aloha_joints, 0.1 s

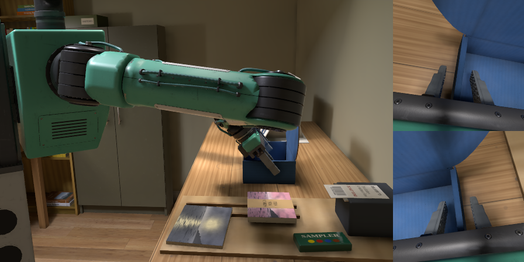R joints 80 48 -99 119 -141 92 -68, 584 -274 49, 50 -37 -78, -60 -80 0, 39. L joints 84 13 -100 81 59 -47 46, 716 -92 54, 49 -37 -79, -60 -80 1, 41. Torso joints 636. Base. Camera -117 -1064 392, 48 85 -21, 87 -50 -3
[1.468, 0.219, -1.752, 1.415, 1.027, -0.822, 0.805, 0.38, 1.396, 0.841, -1.734, 2.069, -2.453, 1.613, -1.182, 0.36, 0.636, 0.000, 0.000, 0.000]

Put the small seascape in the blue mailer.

[1.550, 0.218, -1.729, 1.429, 1.249, -0.995, 0.691, 0.38, 1.443, 0.860, -1.648, 2.103, -2.234, 1.635, -1.231, 0.39, 0.636, 0.000, 0.000, 0.000]
